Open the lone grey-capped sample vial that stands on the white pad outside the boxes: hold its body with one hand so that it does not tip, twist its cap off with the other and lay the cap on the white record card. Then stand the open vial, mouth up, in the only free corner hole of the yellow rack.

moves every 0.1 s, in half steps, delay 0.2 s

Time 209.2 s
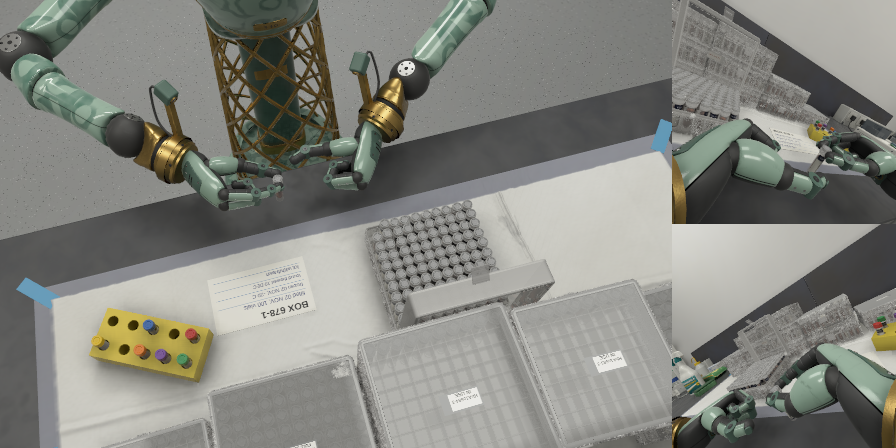C564 R478659342597521515518489402001t514530605i513549605m505537553e388653391 L489667345408527471470501595016t534492604i519462546m505464542e552646425

R496492500496528500500 L498490496491486527500
R497496501496522500500 L498492496492490521500t500497500
R499498502497514501500 L498494499495494513500t500496500
hold
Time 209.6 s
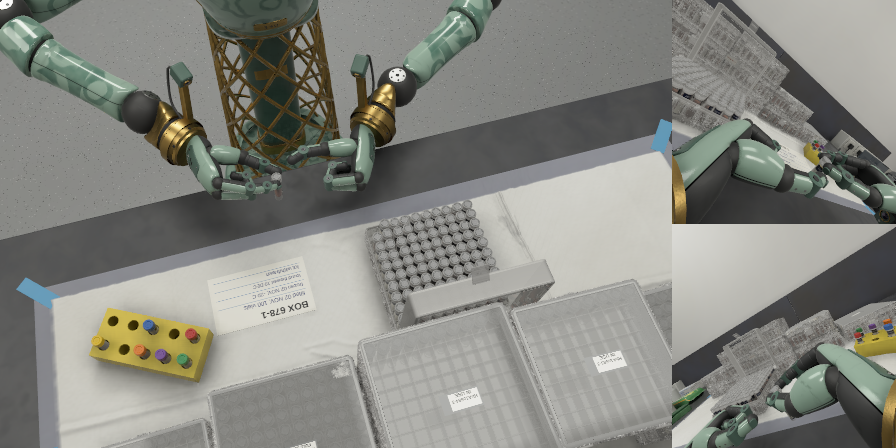C564 R478657341598519495498485401001t514530605i513549605m505537553e391636392 L488664343409507460460500592016t534491604i519462546m505464542e552660425

hold
hold
hold
Lt500501500
R500498500 L498498503
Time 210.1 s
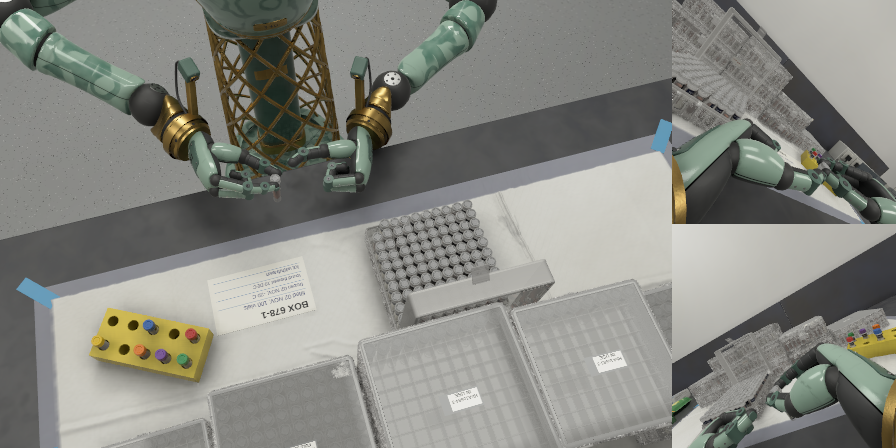C564 R478657341597519489492484402001t514530605i513549605m505537553e392634392 L488663342410500457457500591012t534487604i519462546m505464542e551664425

R501498498 Lt500501500
Lt500501500
Rt499512495 Lt500501500
Lt500501500
Lt500501500
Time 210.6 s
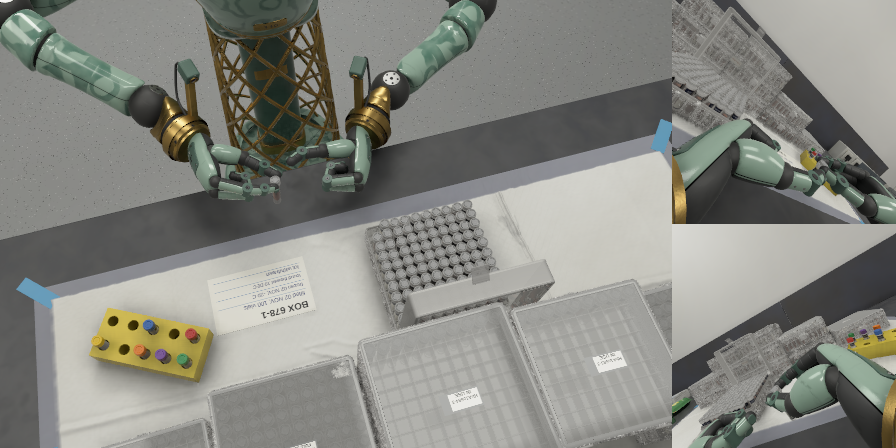C564 R478657340597519489492484402001t514530605i513549605m505537553e392634391 L488663342409500457457500591014t534489604i519462546m505464542e550664425

Lt495512500i499501506m500503506
Lt486505501m500503507
Lt486499502i499501506m500502507
Lt487496501i499502505m500501508
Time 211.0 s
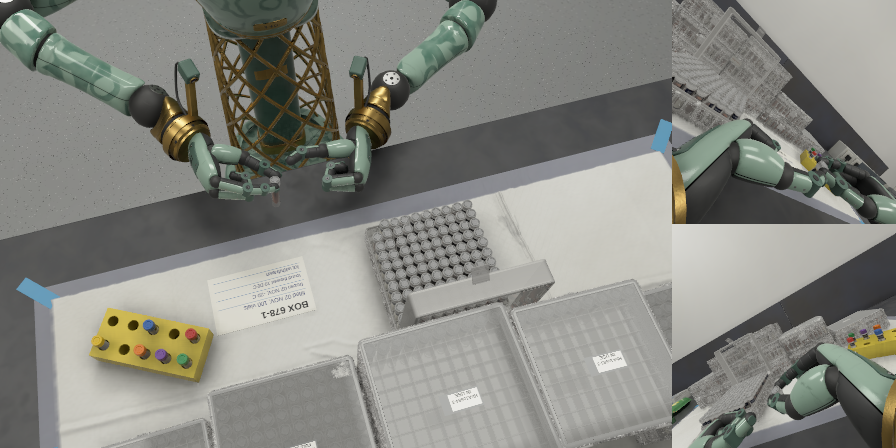C564 R478657340597519489492484402001t511529604i513549605m505537553e392634391 L488663342409500458458500591018t532495604i518463548m505465544e550664425

Rt503513496 Lt488496500i499503504m500501509
Lm500501508
Lt495498500i500503503m500502506
Lt499497500i500503503m500502505
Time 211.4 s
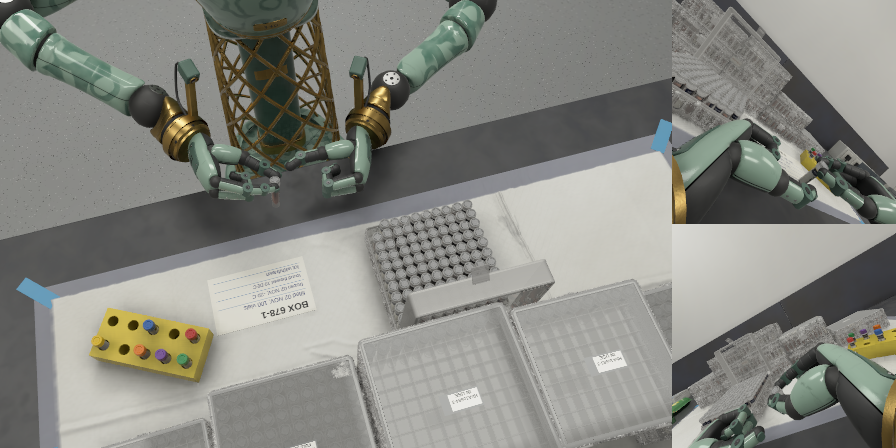C564 R478657340597519489492484402001t511529604i513549605m505537553e392634391 L488663342409500458458500591013t517492605i517465554m505467553e550664425

Lt500496500i500503503m500502503
Lt501495500i500503503
Lt501495499i500502503
hold
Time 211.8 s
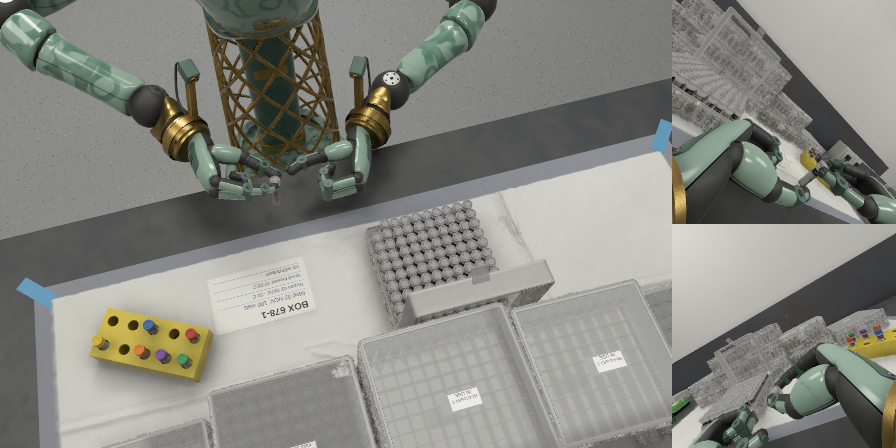C564 R478657340597519489492484402001t512529604i513549605m505537553e392634391 L488663342409500458458500591007t512489605i517469558m505470560e550664425

hold
Lt500508500i500497496m500498496
hold
hold
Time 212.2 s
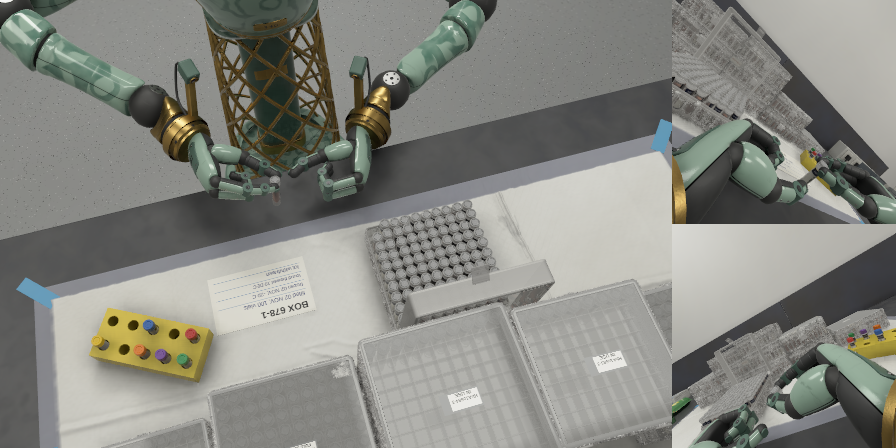C564 R478657340597519489492484402001t513529604i513549605m505537553e392634391 L488663342409500458458500591001t513484604i517471561m505470560e550664425

hold
hold
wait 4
R508498507504500500500
R514498511509500501500
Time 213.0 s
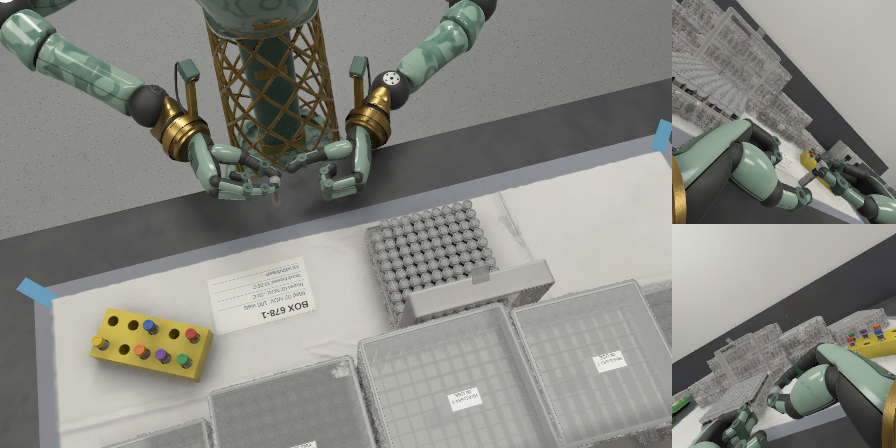C564 R478657340597519489492484402001t513529604i513549605m505537553e392634391 L488663342409500458458500591012t513492605i517468557m505468557e550664425

R520498517513500501500
R525498520518502501500
R529498522516500500500
R528498524512500500500
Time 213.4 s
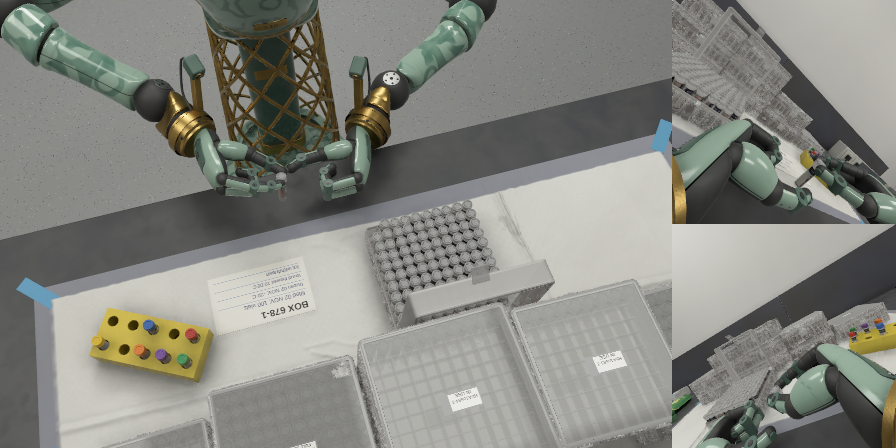C564 R480657342597520490492491401001t513529604i513549605m505537553e395631391 L488663342409500458458500591012t513492605i517468557m505468557e550664425

R526498523506500501500
R525498520
R523498516
R518500513
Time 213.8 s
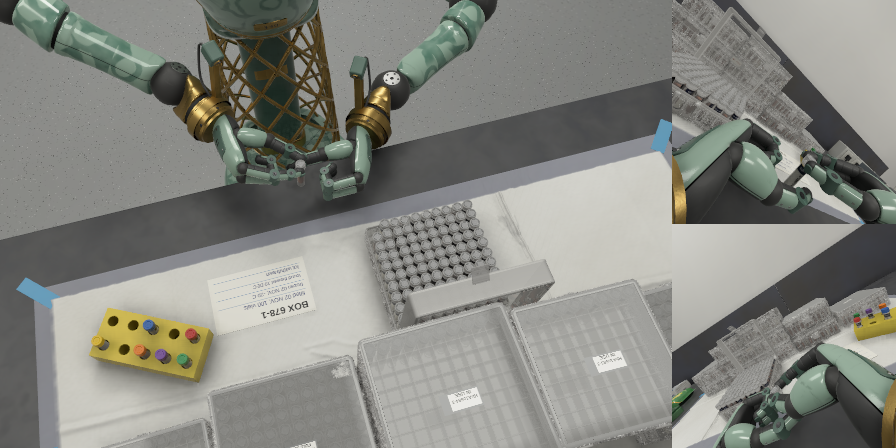C564 R487656347597522491491500400001t513529604i513549605m505537553e401625391 L488663342409500458458500591012t513492605i517468557m505468557e550664425

R514500511
R510498506
R509498505
R507500504
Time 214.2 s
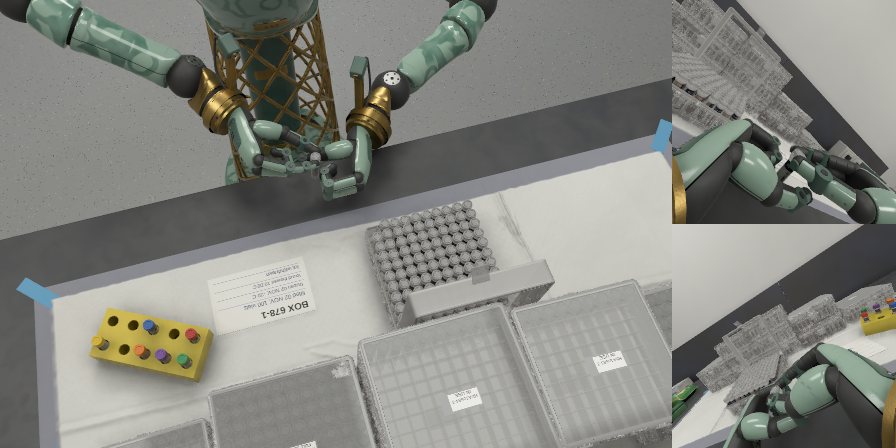C564 R491656349597522491491500400001t513529604i513549605m505537553e404624390 L488663342409500458458500591012t513492605i517468557m505468557e550664425

hold
hold
hold
hold
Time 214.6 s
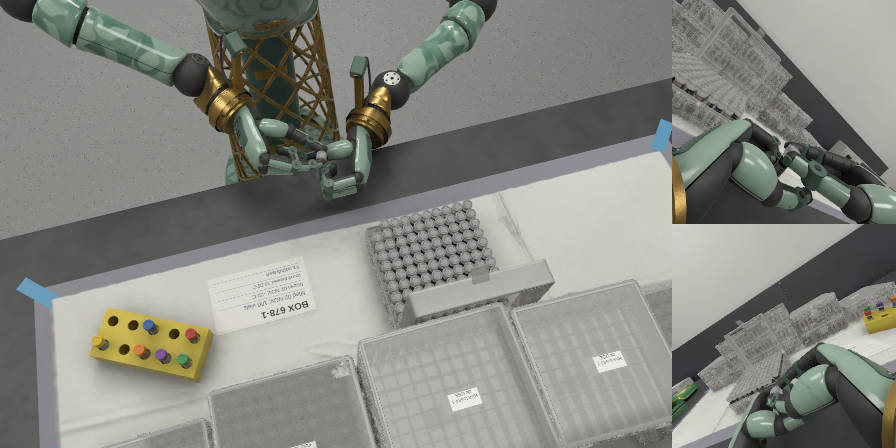C564 R492656349597522491491500400001t513529604i513549605m505537553e406624390 L488663342409500458458500591012t513492605i517468557m505468557e550664425

hold
R498500503
hold
hold
R502498501
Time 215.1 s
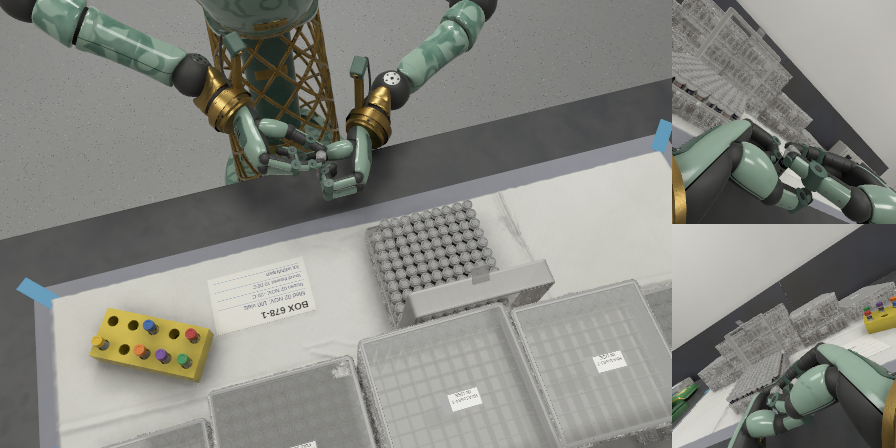C564 R492656349597522491491500400001t513529604i513549605m505537553e405624390 L488663342409500458458500591012t513492605i517468557m505468557e550664425

hold
Rt503513496
R501500503
hold
hold
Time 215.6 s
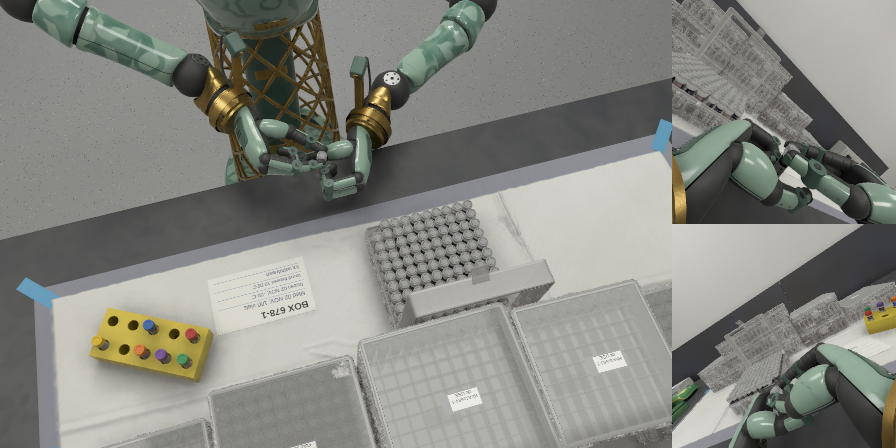C564 R492656349597522491491500400001t513529604i513549605m505537553e406624390 L488663342409500458458500591012t513492605i517468557m505468557e550664425

hold
Lt500497500i500497497m500498497
Lt500484500
Lt500483500
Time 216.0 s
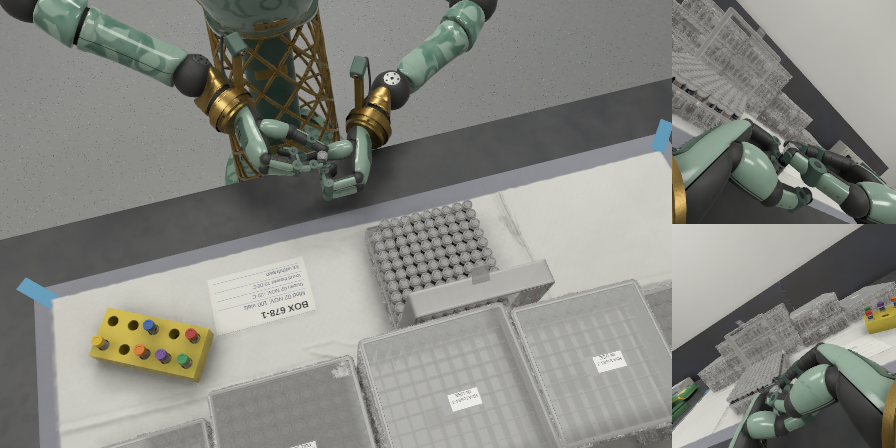C564 R493656349597522491491500400001t514529604i513549605m505537553e406624390 L488663342409500458458500591012t513492605i517468557m505468557e550664425

Rt500512496
hold
Lt500495499
Lt502497499
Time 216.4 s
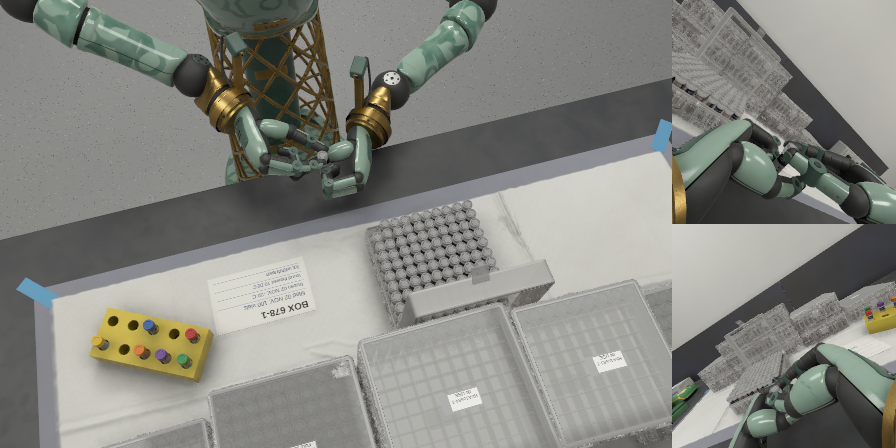C564 R493656349597522491491500400001t514529604i513549605m505537553e406624390 L488663342409500458458500591000t513477605i517465554m505466554e550664425

Lt504498499m500501500
Lt503499499
Lt499499499
Lt493498499
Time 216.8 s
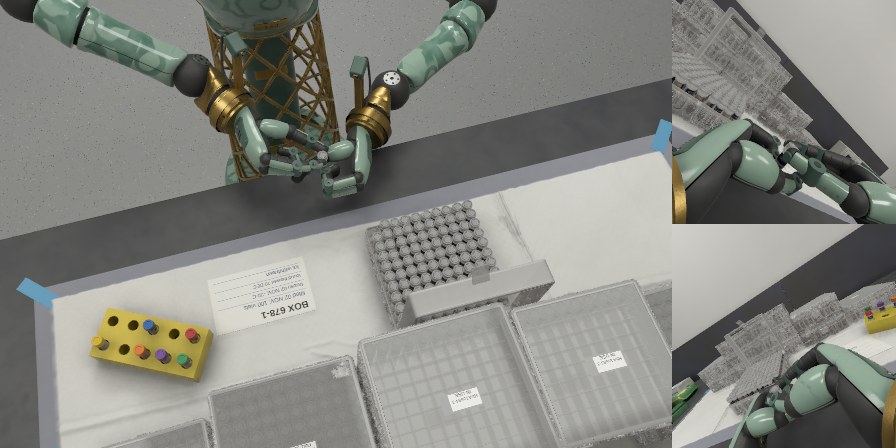C564 R493656349597522491491500400001t514529604i513549605m505537553e406624390 L488663342409500457457500591000t514474604i517465554m505466554e550664425

hold
Lt498513501m500499500
Lt500510501
Lt499508500m500499499
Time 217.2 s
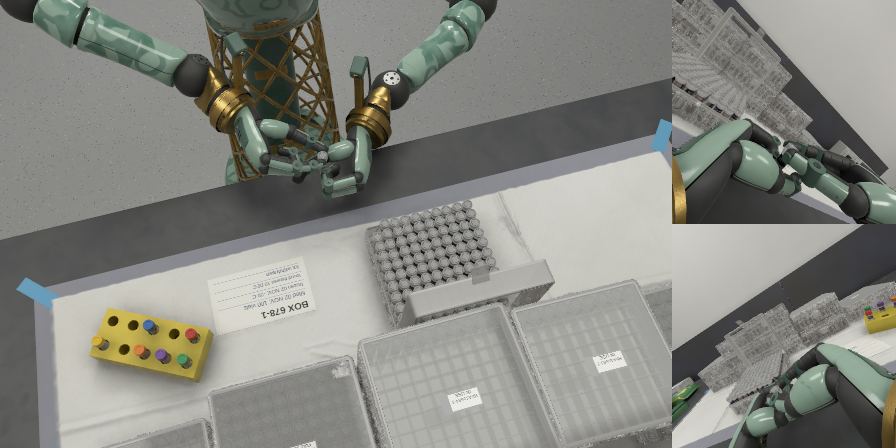C564 R493656349597522491491500400001t514529604i513549605m505537553e406624390 L488663342409500457457500591000t510474603i517465554m505467554e550664425

Lt499503500
Lt501502500
Lm500501500
hold
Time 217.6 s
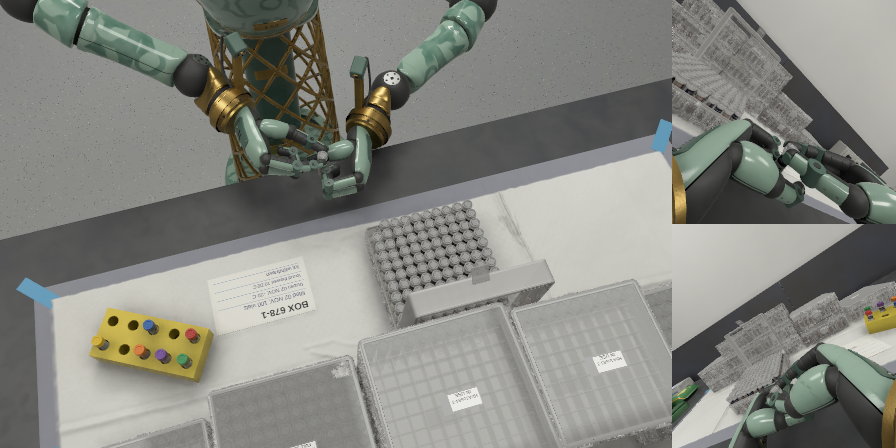C564 R493656349597522491491500400001t514529604i513549605m505537553e406624390 L488663342409500458458500591006t509484604i517465554m505465553e550664425

hold
hold
hold
hold
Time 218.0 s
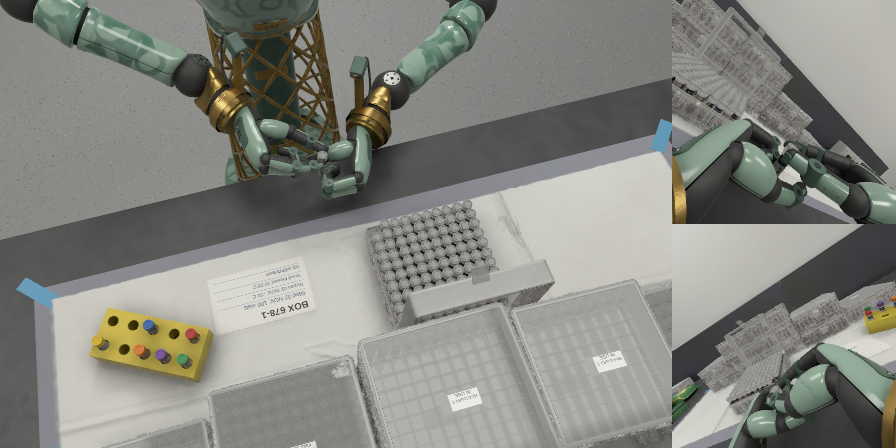C564 R493656349597522491491500400001t514529604i513549605m505537553e406624390 L488663342409500458458500591007t511485604i517465554m505466553e550664425

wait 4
Lt502502500
Lt502488500
Lt502477498
Lt502477497
Lt502475493
Lt503475491m500501500
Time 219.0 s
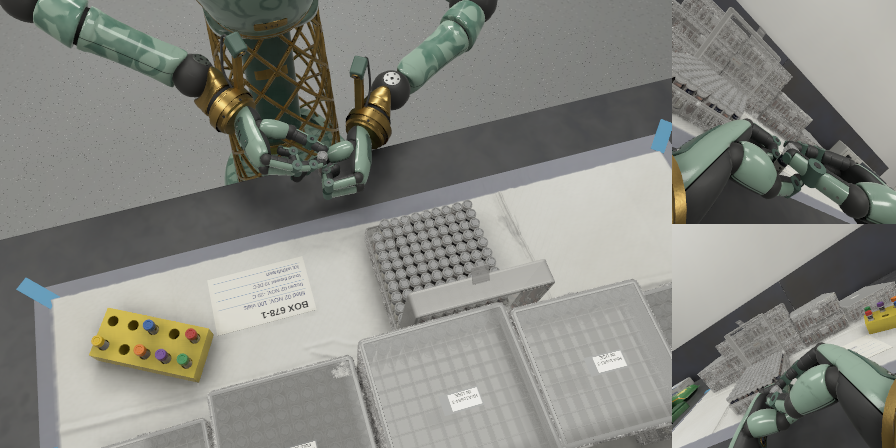C564 R493656349597522491491500400001t513530604i513549605m505537553e406624390 L488663342409500458458500591000t513473604i517465554m505466553e550664425

Rt500512496 Lt504476491m500502500
L502498501t502476489i501501499m500504499
Rt499510497i503485495 Lt501477489i501502498m500506498
Rt500503499i500497499 Lt497478489i501505498m500507497
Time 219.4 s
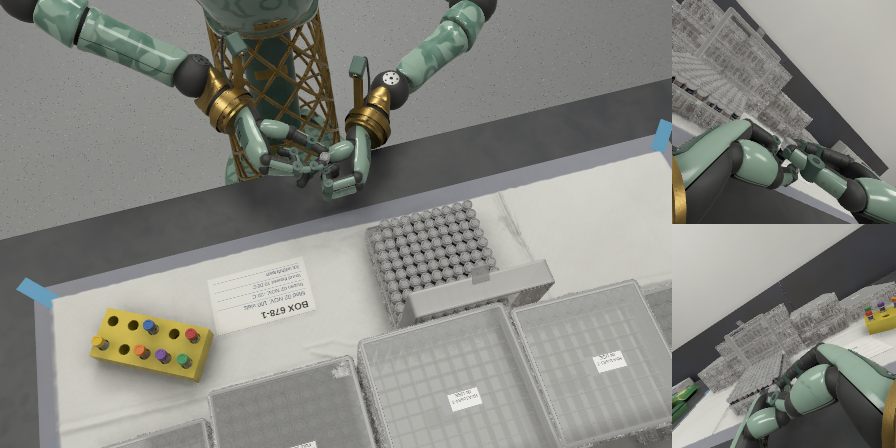C564 R493656349597522491491500400000t514533603i514547605m505537553e406624390 L488663342410500457457500590000t515463602i517463554m505464555e550664425

Rt500501500i500499500m500500502
Rt500500502i499506502m500499510
Rt500492501i499509501m500499507 Lt496478489i499504500m500500499
R496498502t500486501i499513501 Lt495478489i498505499m500500498
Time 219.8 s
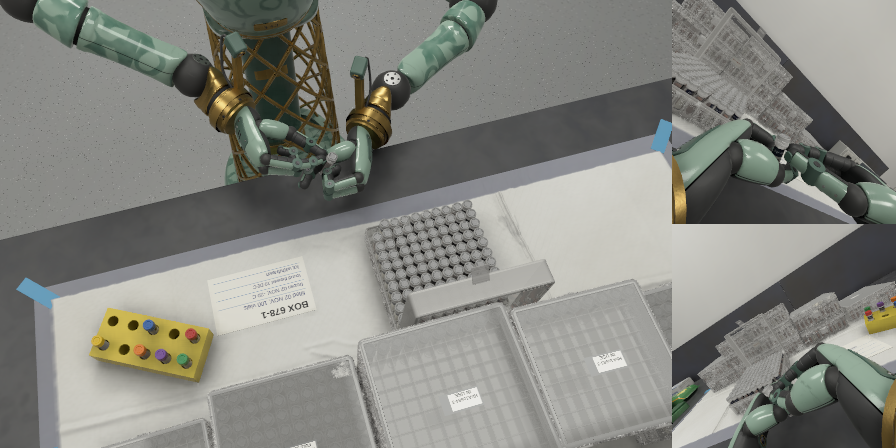C564 R493656349597522491491500400000t513534603i514544604m505537554e406624390 L488663342409500457457500591000t516461601i518463553m505466554e550664425

R493496503m500500502 Li498506498
R491496504m500500502 L501500503500498496500t496478489m500503497
R491494504t500496500 L501502503499498490500t496478489i500506497m500506497
R490494501 L499502502498498485500i501506497m501507497
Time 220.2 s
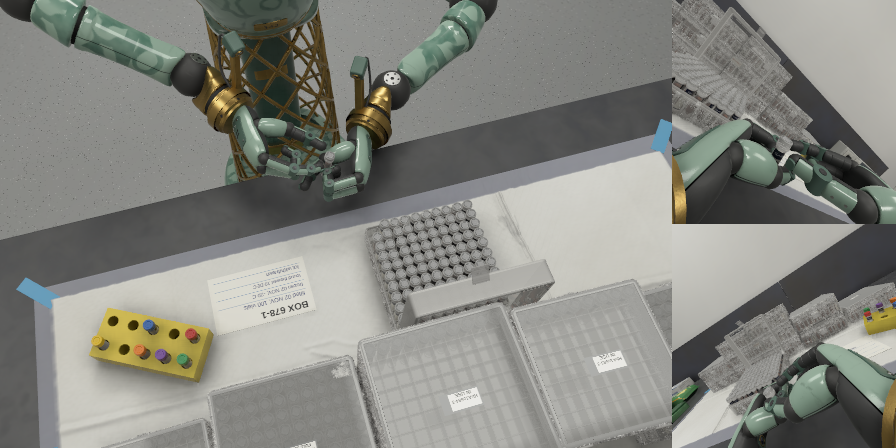C564 R492656349597522491491500400011t513522605i513557605m505536561e405624390 L488663342410501457457500590000t511461600i517463553m504463554e550664425

R488496500501500498500 L499502502498498480500
R488496500 L499504502497498477500
R488496500 L500504500498498476500
R491496499 L499502502498498476500
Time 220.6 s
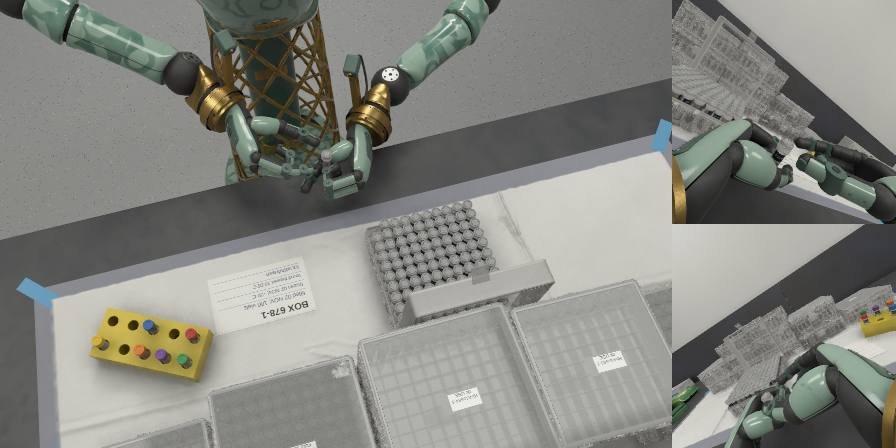C564 R489655349597521492491500400014t513520605i513558606m505536562e403624391 L488664342411512456456507590000t508461601i517464553m504464553e551660424

R493496500 L501502503497500477500
R497498501498500499500 L501504503497500482500
R499498502 L501502503498498487500t508479491i500501501m500505501
L499500502500498493500t510479491m500505500
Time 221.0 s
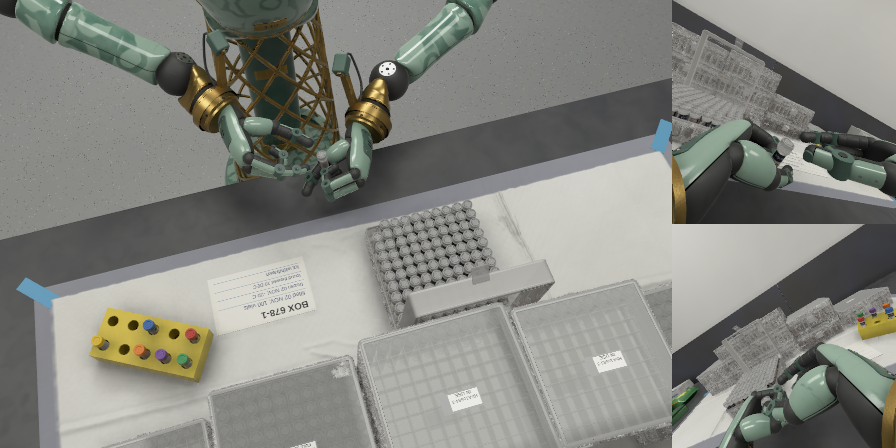C564 R488654348597521492491500400014t513520605i513558606m505536562e401624392 L488665341415526455458516589000t508462601i517464553m505464553e551653423

Lt511479491i500502502m500506499
Lt507480491i500504501m500506498
Lt502481491i500506498m500507497
R501500503500498500500 Lt494481491
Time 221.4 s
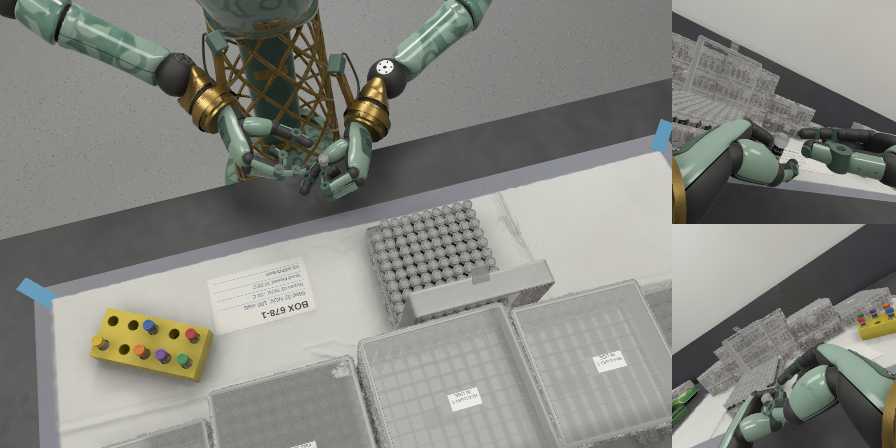C564 R488654348597521492491500400014t513520605i513558606m505536562e401624392 L488666341416530454458518589000t520460601i518462554m504466554e551651423

R506502501500492500500 L501500503498500499500
R511504497500484500500
R515506495500480500500 L502498501497500498500i500503499m501496501
R515506495500480500500 L500498500493500496500i500504498m501494501
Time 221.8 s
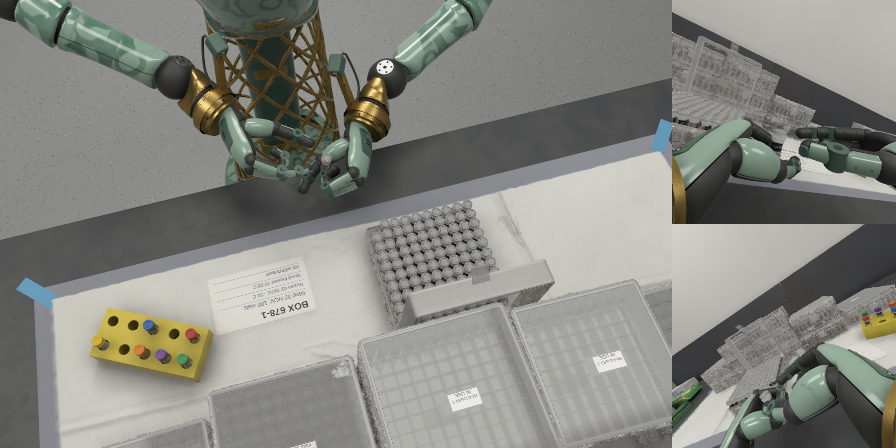C564 R489655348598521496496500400014t513520605i513558606m505536562e400625391 L488666341416530454458519589000t521460601i518463554m504469553e551651423

R514506499500488500500 L500500500493500496500i500506497m501494502
R512504503500496500500 L501498503495500497500m501497501
R511502504 L502498504495500497500m501502500
R509500505 Lm500506498
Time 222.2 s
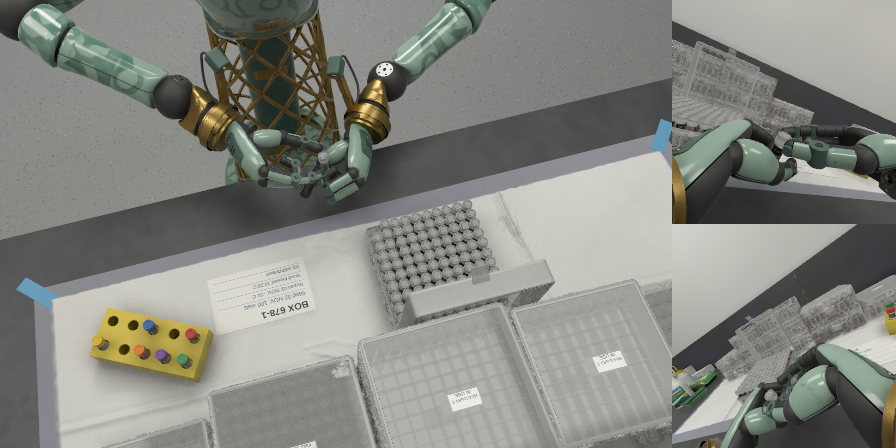C564 R492656347598521507507500400014t513520605i513558606m505536562e400630389 L488666341417530453458523588000t516459600i518462554m505462554e551652423

L499498502497500501500
R501500503 Li499505499m498507497
Li499506498m498507497
Lm498507497
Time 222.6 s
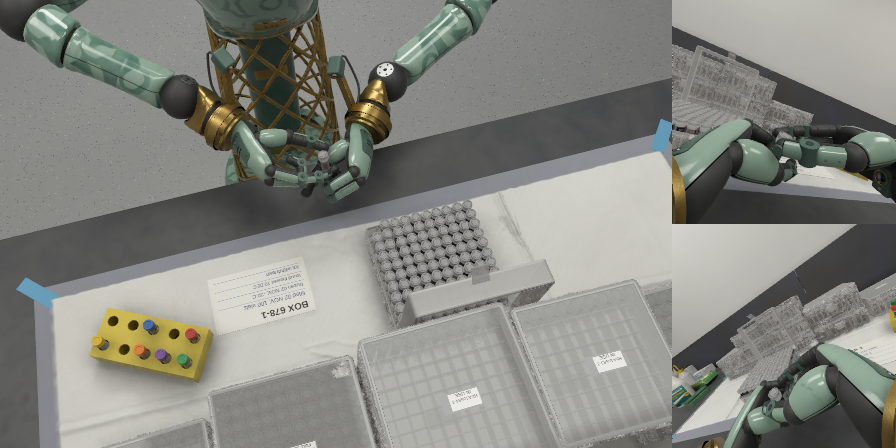C564 R493656347598521507507500400015t513520605i513558606m505536562e402630388 L489665341417529452458526587000t516460601i518462554m505464554e551653423

L500500504m499507497
Lm501506496
L501500503i501507497m503506496
hold
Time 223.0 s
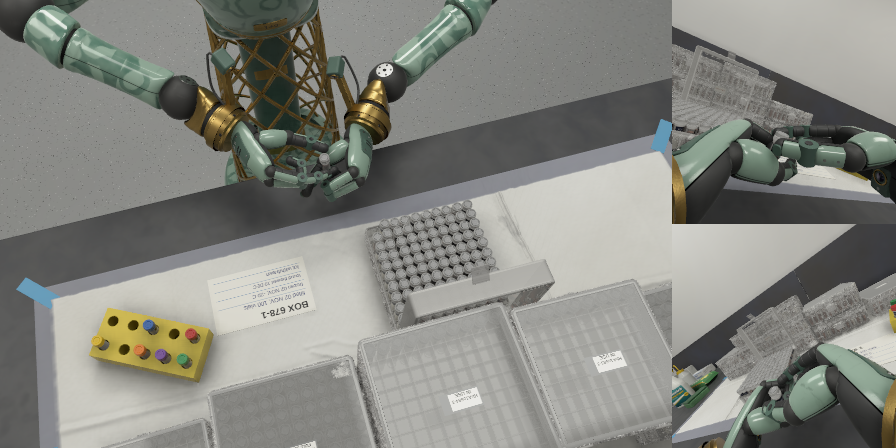C564 R493656347598521507507500400015t513520605i513558606m505536562e402631388 L489665341417529452458526587000t517459600i517462554m503467554e551653423

hold
hold
hold
hold
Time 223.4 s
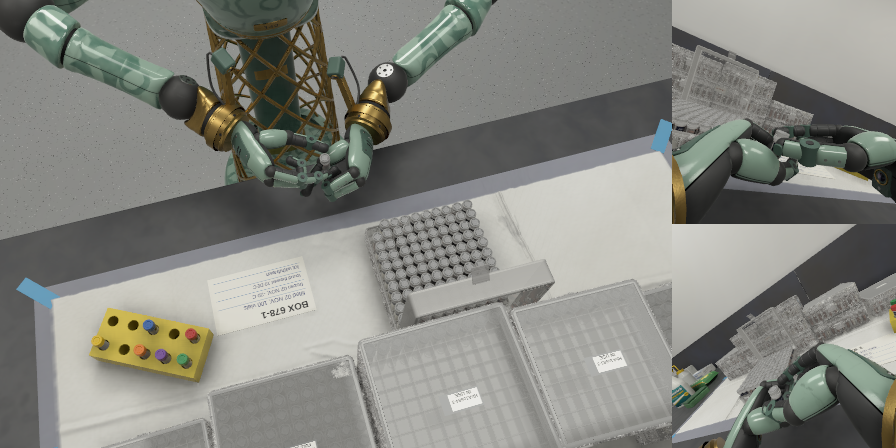C564 R493656347598521507507500400015t513520605i513558606m505536562e402631388 L489665341417529452458526587000t518459600i518463554m504468554e551653423

hold
hold
R501498505507512497500t500504500i500497500
R500500507513526494500t500507500i500494500
R499500509513530494500
